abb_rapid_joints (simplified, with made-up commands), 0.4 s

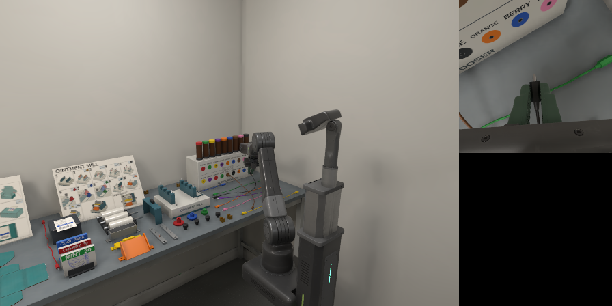R joints 25 42 59 0 52 0, 662 -356 83, 41 -19 -89, -42 -91 0, 12. Torso joints 319. Base. Camera -720 867 732, 77 -58 -27, -60 -80 -1
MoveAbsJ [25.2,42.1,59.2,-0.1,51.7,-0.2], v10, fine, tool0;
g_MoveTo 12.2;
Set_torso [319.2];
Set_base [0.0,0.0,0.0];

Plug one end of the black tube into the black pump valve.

MoveAbsJ [23.5,42.1,58.4,8.7,53.5,-18.5], v150, fine, tool0;
g_MoveTo 0.0;
Set_base [-0.1,0.1,0.0];
